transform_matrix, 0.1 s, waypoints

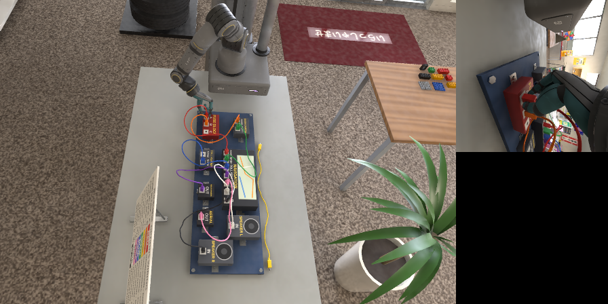R 304 -110 62, 59 9 -80, -17 99 -1, 7, tips 10 27 103, 13 56 105, 6 38 53. Base. Camera 1176 -144 1184, -51 10 -85, 2 99 11
matrix: -0.789 -0.168 0.591 0.304 -0.143 0.986 0.090 -0.110 -0.598 -0.014 -0.802 0.062; gripper: 0.007; thumb: 0.010 0.027 0.103; index: 0.013 0.056 0.105; middle: 0.006 0.038 0.053
base: 0.000 0.000 0.000

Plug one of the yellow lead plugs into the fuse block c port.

matrix: -0.784 -0.168 0.597 0.284 -0.140 0.986 0.092 -0.114 -0.604 -0.011 -0.797 0.089; gripper: 0.010; thumb: 0.012 0.025 0.104; index: 0.013 0.055 0.105; middle: 0.006 0.038 0.058
base: 0.001 0.001 0.000
